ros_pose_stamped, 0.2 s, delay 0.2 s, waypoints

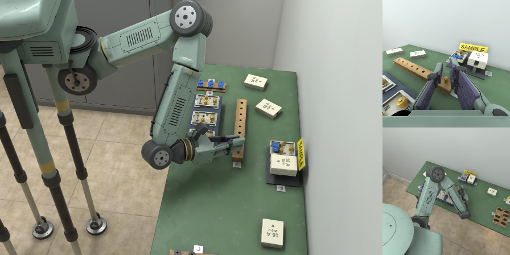R 672 -154 77, 92 35 -19, 36 -93 0, 16. Base. Camera 502 -1036 993, 3 72 -70, 100 -4 1
pose: {position: {x: 0.6722, y: -0.1544, z: 0.0771}, orientation: {x: -0.760, y: -0.140, z: -0.624, w: 0.115}}
gripper: {position: 0.0155}
base: {forward: 0.0000, left: 0.0000, turn_left: 0.000}

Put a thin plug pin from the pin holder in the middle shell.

pose: {position: {x: 0.6742, y: -0.1525, z: 0.0811}, orientation: {x: -0.868, y: -0.161, z: -0.462, w: 0.085}}
gripper: {position: 0.0185}
base: {forward: 0.0003, left: 0.0000, turn_left: 0.000}
